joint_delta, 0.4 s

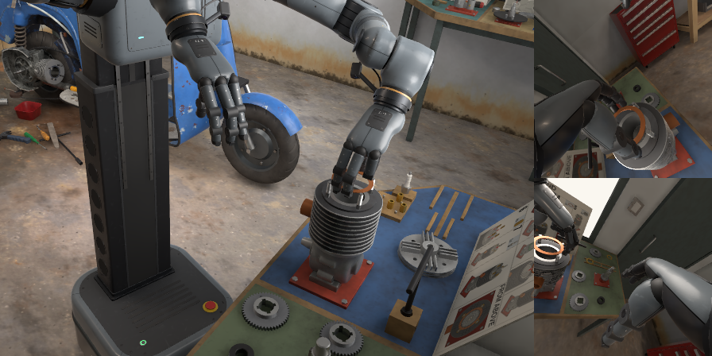R joints 93 83 -76 132 -115 77 -97, 476 -134 344, 13 -1 -99, 98 -13 13, 96, tips 17 -13 122, 29 106 123, 6 107 125, -18 107 121. L joints 55 47 -46 94 88 -67 -22, 611 68 237, -4 -3 -100, -34 94 -1, 71, tips 17 1 124, 27 -87 125, 6 -86 124, -13 -41 60. Torso joints 706. Base. Camera 1098 -606 755, -60 58 -55, 65 76 9

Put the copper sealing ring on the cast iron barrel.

Rt500500500i500500500m500500500r500500500 L489494494496490512493485t500496501i500500500m500502500r500500500 B500500500
